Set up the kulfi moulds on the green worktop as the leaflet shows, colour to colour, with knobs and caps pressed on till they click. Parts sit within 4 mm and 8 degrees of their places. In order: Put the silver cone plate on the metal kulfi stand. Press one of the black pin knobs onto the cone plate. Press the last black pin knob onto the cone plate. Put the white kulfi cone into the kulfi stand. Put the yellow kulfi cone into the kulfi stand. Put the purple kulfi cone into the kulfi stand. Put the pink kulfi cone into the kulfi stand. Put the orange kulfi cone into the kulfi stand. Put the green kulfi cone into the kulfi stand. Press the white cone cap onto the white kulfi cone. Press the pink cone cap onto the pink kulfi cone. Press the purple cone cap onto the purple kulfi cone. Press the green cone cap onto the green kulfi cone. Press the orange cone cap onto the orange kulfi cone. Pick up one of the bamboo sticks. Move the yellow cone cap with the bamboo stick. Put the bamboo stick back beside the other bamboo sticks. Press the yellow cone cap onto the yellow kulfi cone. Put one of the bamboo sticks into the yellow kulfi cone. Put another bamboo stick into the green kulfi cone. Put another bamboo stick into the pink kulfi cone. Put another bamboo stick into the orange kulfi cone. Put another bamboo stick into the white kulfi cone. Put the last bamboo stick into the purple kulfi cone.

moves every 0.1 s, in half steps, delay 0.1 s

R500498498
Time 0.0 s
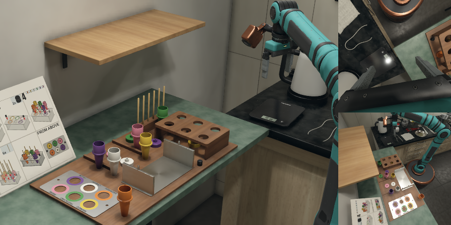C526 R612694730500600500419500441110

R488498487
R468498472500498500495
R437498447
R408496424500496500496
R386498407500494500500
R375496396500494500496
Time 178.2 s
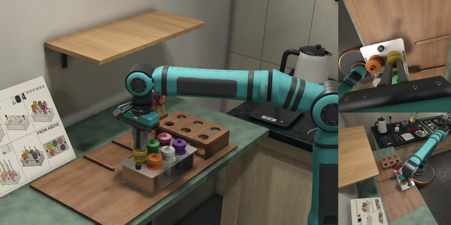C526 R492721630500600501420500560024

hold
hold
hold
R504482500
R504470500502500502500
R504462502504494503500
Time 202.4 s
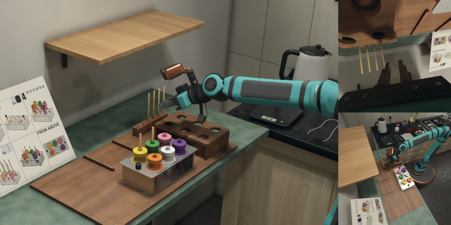C526 R507714700422549539455499411021

R481500561
R491498529
hold
hold
hold
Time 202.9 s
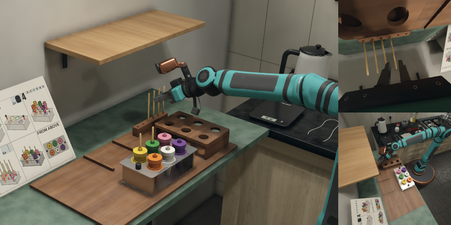C526 R503715713422549540454499411021

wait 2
R481510508
R464522518
R451530526
R454528524
R471518514
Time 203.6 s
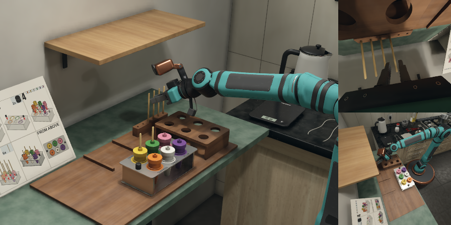C526 R498719716423549540454500411021

R487506506502498500500
hold
hold
R502498500500500500500
R502498500500500500478
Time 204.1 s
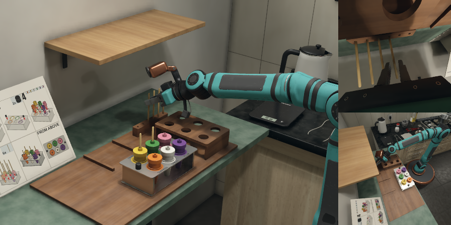C526 R495721717422549539455500411021

hold
hold
hold
hold
hold
R502478498
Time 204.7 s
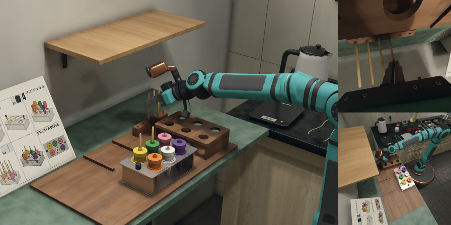C526 R495721718422549539455500411004

R502458498
R502438498
R502432498
R502436498
R505444493
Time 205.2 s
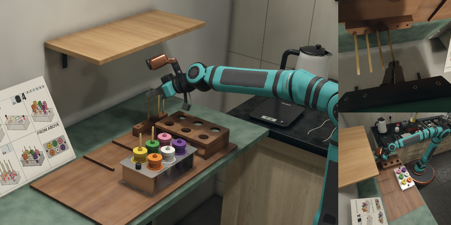C526 R495711717422549539455500411004

R521456473
R542464449
R563462420500500502500
R573450405
R558418416
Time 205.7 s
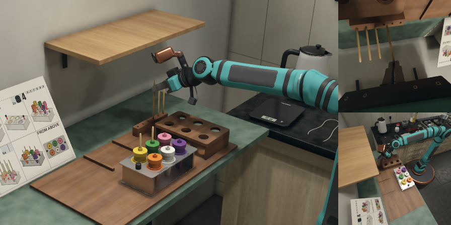C526 R501704710422549540455500411004

R537384439
R512356464
R499342476
R498344468
R502356451
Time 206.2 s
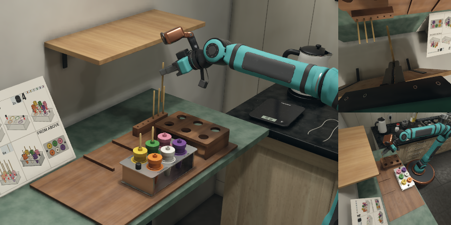C526 R507677699422549539455500411004

R508396433
R513436420
R513474426
R512494434
R512514432
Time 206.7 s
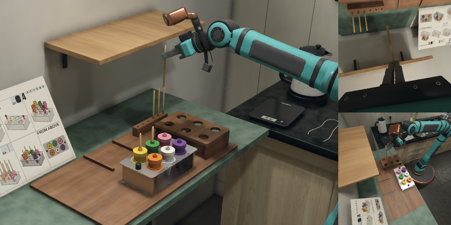C526 R508664686422549540455500411004

R512530418
R512554396
R510576384
R504594385
R501600395
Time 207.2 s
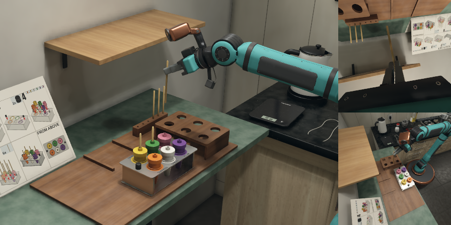C526 R510675667422548540454500411004

R498590416
R498570436
R499544460
R501520478500500500500
hold
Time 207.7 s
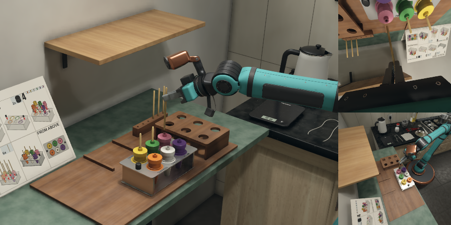C526 R510689655422549540455500411004

hold
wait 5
R504504500
R504510500
R504516500
R504518500
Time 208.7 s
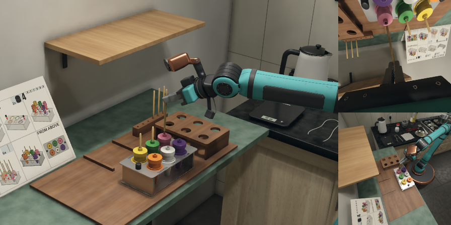C526 R510690655422548540455500411004

R502522500
R502526498
R502542498
R502560498
R502578498
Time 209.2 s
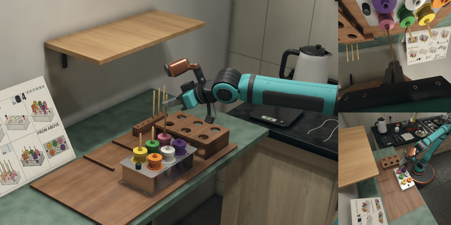C526 R510695655422548540455500411004

R502586498
R502584498
R502576498
R502560498
R502544498
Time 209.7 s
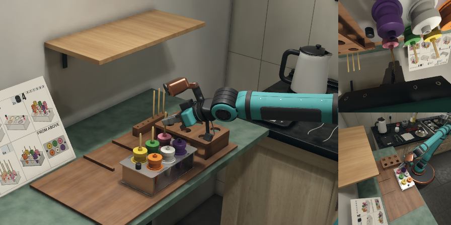C526 R510710655422548540455500411004

hold
R502510498
hold
hold
hold
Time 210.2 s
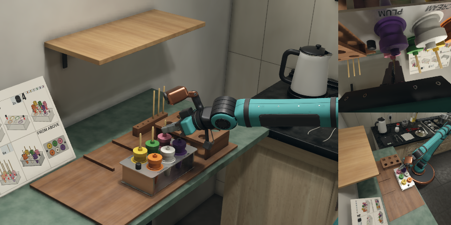C526 R510716655422549540455500411004

R502498500500500500514
hold
hold
R502498498
hold
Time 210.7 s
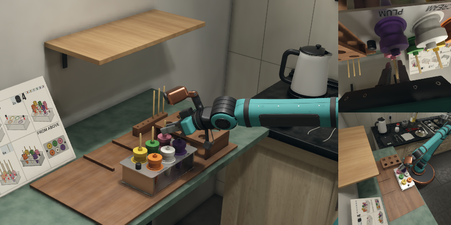C526 R510716655422549540455500411018

hold
R515484492
R528470485
R538460479
R538460479
R530462484
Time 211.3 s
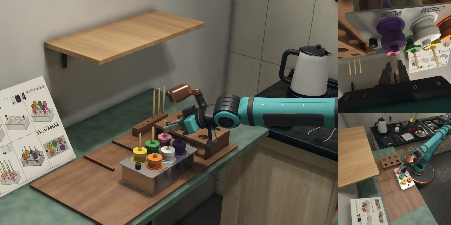C526 R514713653422549540455500411018

R521464493
R512470519
R505476546500502500500
R500486568
R497494577
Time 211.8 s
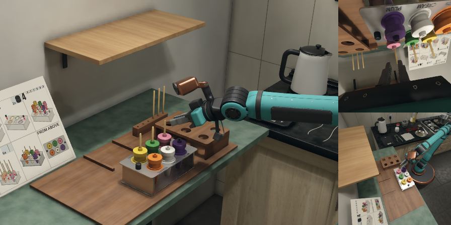C526 R518707654422549540455500411018

R497500575500502500500
R497502575
R497506591500504500500
R497512611
R497520623
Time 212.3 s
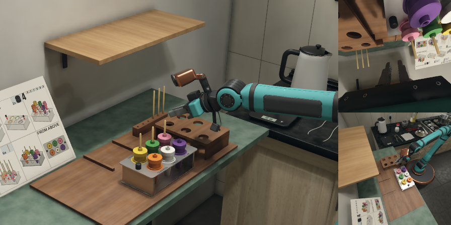C526 R516707669423549540454500411018

R498522617502504502503
R499520595
R501516574
R499516575
R493518590500504500500
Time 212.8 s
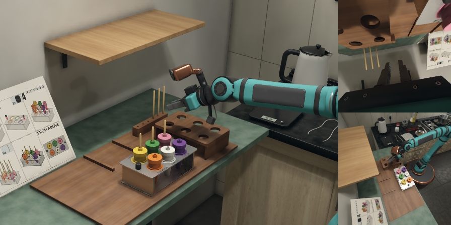C526 R515711691423548542452500412021

R479520613
R467518629500504500500
R464512617500504500500
R467506595
R479500557
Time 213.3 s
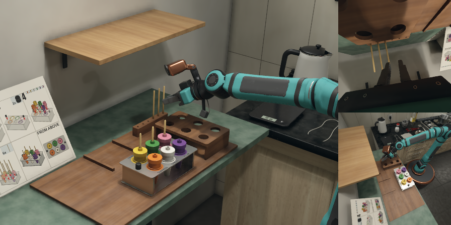C526 R510715713424549543450499413021

R489496527
hold
hold
hold
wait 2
R483510510502500500500
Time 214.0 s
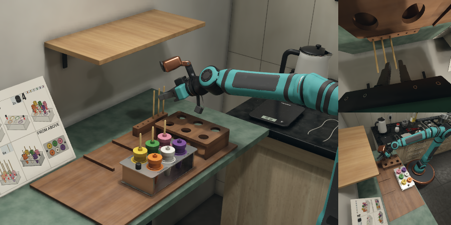C526 R508715719425549544450500414021

R464522522
R453530530
R457528527
R472516515
R487506506
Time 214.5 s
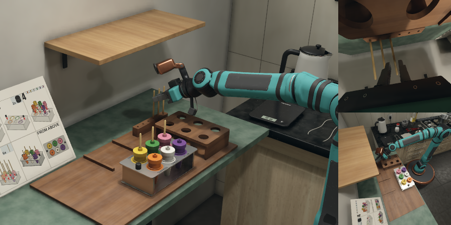C526 R501719723425549544449500414021

hold
hold
hold
R502498500500502500478
hold
hold
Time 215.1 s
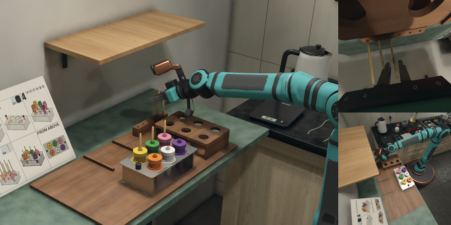C526 R500721724425549545449500414005

hold
R502496498
hold
hold
hold
hold
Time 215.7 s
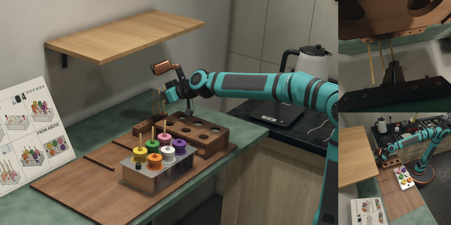C526 R500720723425549545449500414004

R502478500
R502458500
R502438500
R504432498
R504436498
R511442493502498502500
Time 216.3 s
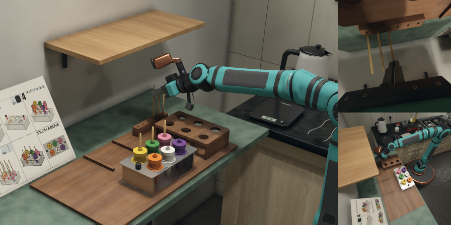C526 R500712724425549545449500414004

R532452478504498503500
R561456458509498507500
R593458436513496510500
R615456420518496512500
R627458414520496512500
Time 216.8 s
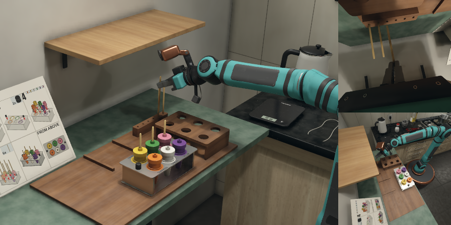C526 R507704719423545546450502414004

R630460412520496512500
R632460410520496512500
R632460410517496510500
R628458406515498510500
R617456403511498507500
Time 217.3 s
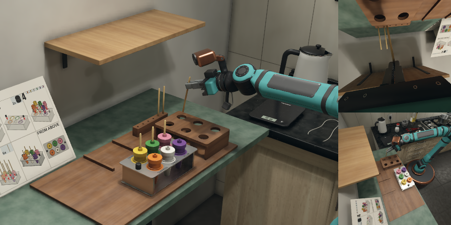C526 R535695700418530548452510413004

R583458403502500502500
R546458412491500495500
R512466432483502490500
R490470449480502488500
R470468451478502487500
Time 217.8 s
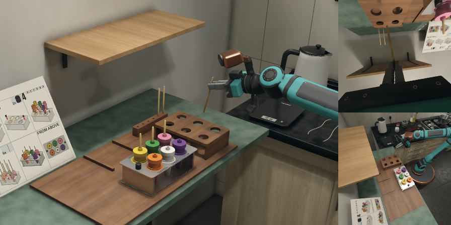C526 R548687683418532548452509413004

R455456445476502487500
R448442440478502488500
R448434438483502492500
R458440449491502495500
R464448456
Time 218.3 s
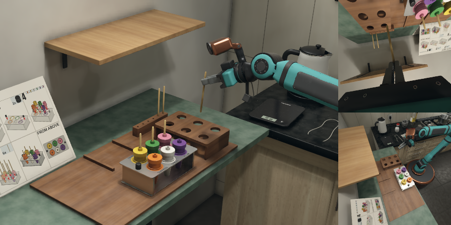C526 R540679674422544544451501413004

R466454454
R457456443498498500500
R442470422
R430488404498496498500
R420516387
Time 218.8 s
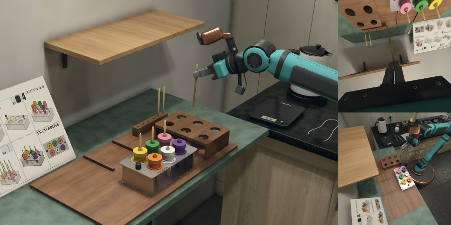C526 R532670664423546544451500413004

R417538379500496498500
R416556373
R416566373498494500500
R418570375
R423568380498494498500
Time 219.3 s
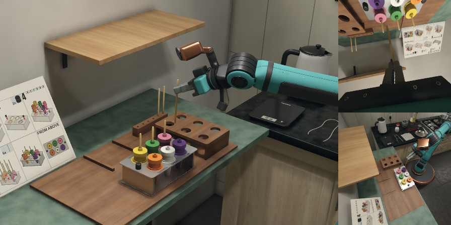C526 R515678638423547542452501412004

R433558397
R448546418
R467530446
hold
hold
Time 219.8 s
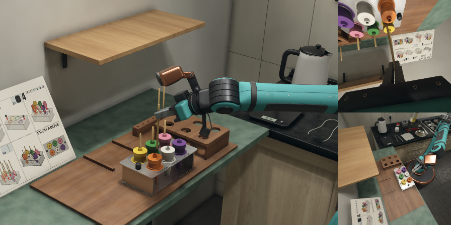C526 R504688622422548541454500411004

hold
hold
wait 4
R502502498
R500508498
R500514498
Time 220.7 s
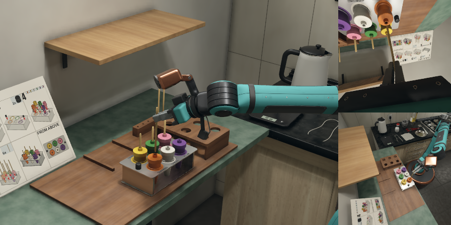C526 R503689620422548540454500411004

R500518498
R502522500
R502528500
R502542500
R502558498
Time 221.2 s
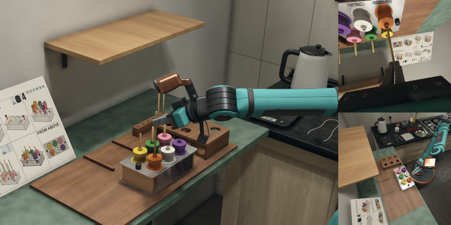C526 R503694621422548540454500411004

R502576498
R504586498
R504584498
R504576498
R502560498
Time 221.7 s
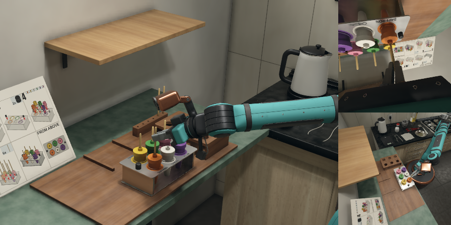C526 R503707621422548540454500411004

R502544498
R502526498
hold
hold
hold
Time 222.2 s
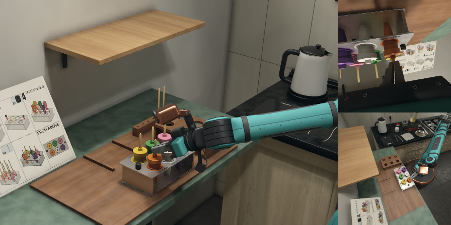C526 R503716620422548540454500411004

hold
R502498500500500500514
hold
hold
hold
hold
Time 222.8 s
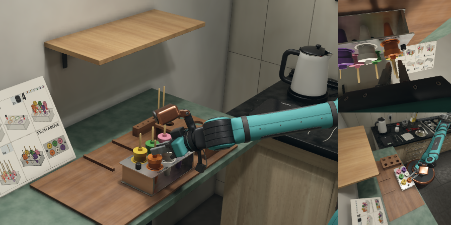C526 R503716621422548540454500411018

hold
hold
R515484492
R526472485
R536462480
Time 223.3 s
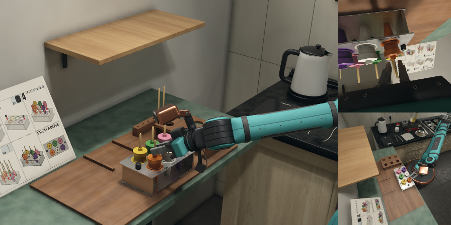C526 R503716620422548540454500411018

R536460482
R533458488
R528456497
R524458511
R518464530500502500500
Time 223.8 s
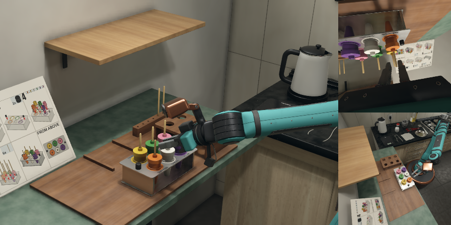C526 R510708618422548540454500411018

R516472563
R515478595500504500500
R519484627
R522490646500504500503
R523494656500506500500
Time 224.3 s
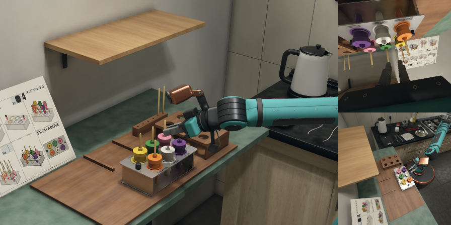C526 R513703634423549541453500412018

R524496662
R520498665502506500500
R518502665
R510510666502504500500
R506516664502504502500
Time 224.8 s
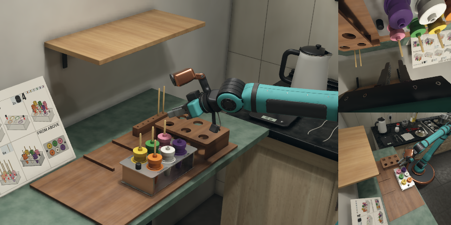C526 R516703665424549543451500413021

R499524663
R495530662
R491534662
R489536660
R489536656
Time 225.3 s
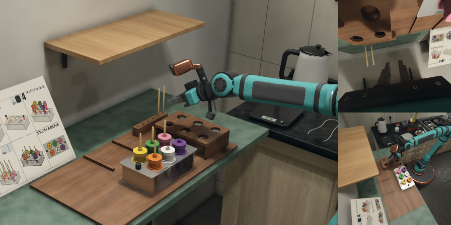C526 R515709697424549544450500413021

R489534646
R492528622
R495520593
R499510557
hold
